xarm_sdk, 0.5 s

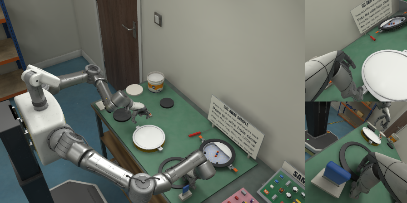R 572 -536 17, 0 -9 -100, -1 100 -9, 20, tips 16 25 122, 17 76 123, 7 47 80, -11 44 72. L 583 -57 98, 2 -11 -99, -100 8 -3, 41, tips 12 -11 130, 16 -90 131, 7 -47 80, -11 -43 71. Base. Camera -86 -1174 1402, 42 62 -66, 83 -56 0
right.set_servo_cartesian([572.4, -536.3, 17.4, -174.8, -0.2, -179.6])
right.set_gripper_position(165)
right.move_thumb(15.5, 25.3, 122.4)
right.move_index(17.3, 76.1, 123.0)
right.move_middle(6.9, 47.2, 80.4)
right.move_ring(-10.8, 43.8, 71.8)
left.set_servo_cartesian([582.6, -56.5, 97.7, -178.4, -5.9, -95.0])
left.set_gripper_position(340)
left.move_thumb(12.5, -10.8, 129.7)
left.move_index(16.4, -89.9, 131.1)
left.move_middle(6.6, -47.1, 80.2)
left.move_ring(-11.0, -43.3, 71.3)
base.move(0.0, 0.0, 0.0)

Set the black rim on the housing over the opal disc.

right.set_servo_cartesian([571.4, -536.8, 14.4, -174.6, -0.3, -179.6])
right.set_gripper_position(75)
right.move_thumb(17.1, 33.9, 122.4)
right.move_index(17.9, 69.8, 123.6)
right.move_middle(6.9, 47.2, 80.7)
right.move_ring(-10.7, 43.8, 71.9)
left.set_servo_cartesian([582.6, -56.6, 97.8, -178.4, -5.9, -95.0])
left.move_thumb(12.6, -10.8, 129.7)
left.move_index(16.8, -89.3, 131.2)
left.move_middle(6.3, -47.4, 79.5)
left.move_ring(-11.0, -43.2, 70.7)
